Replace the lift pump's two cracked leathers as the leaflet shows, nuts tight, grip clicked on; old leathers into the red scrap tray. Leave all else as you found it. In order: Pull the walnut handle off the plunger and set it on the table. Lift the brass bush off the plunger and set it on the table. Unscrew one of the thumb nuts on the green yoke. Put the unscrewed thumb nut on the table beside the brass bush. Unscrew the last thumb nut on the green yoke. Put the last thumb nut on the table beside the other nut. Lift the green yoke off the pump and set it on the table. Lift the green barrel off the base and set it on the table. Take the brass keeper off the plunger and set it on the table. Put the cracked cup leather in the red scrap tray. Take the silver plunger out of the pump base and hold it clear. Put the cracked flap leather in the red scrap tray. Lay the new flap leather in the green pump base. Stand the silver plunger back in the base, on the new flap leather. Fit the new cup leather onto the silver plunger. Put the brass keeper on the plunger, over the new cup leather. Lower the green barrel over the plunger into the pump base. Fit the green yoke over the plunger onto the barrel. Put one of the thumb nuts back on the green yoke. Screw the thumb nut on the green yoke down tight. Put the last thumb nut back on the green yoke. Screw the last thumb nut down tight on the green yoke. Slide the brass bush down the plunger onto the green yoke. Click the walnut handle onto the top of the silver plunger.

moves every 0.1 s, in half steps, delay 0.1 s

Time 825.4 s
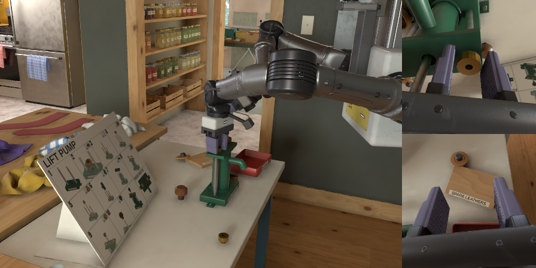C519 R527602609427562529537500593057e574536667 L515611528500600500427500431035e551539459

L500498500500622502500e499512496
L500500500500622502500
L500502500500622500500e498512498
L500502500500622500500
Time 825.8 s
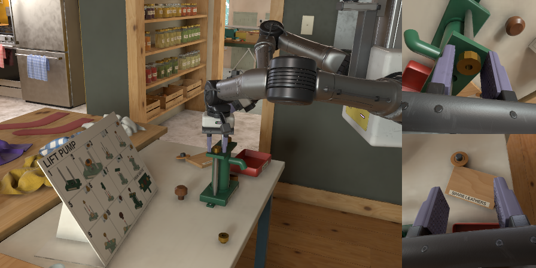C519 R527602609427562529537500593057e574536667 L515611528500600500401500513035e551542458

L498498500500622500500
L500500500498622500500e498510498
L500500500500620500500
L500500500500620500500e501506496
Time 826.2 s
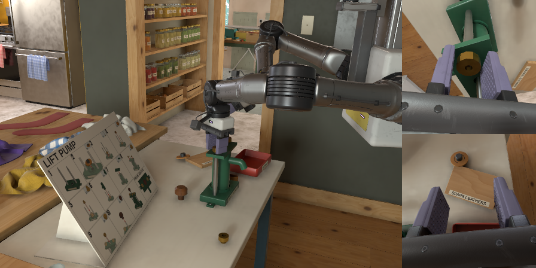C519 R527602609427562529537500593057e574536667 L515611528500600500447500585035e550545457

L500502498500622500500
L500500500500622502500e501506496
L500500502500616500465
L500498502500584500500
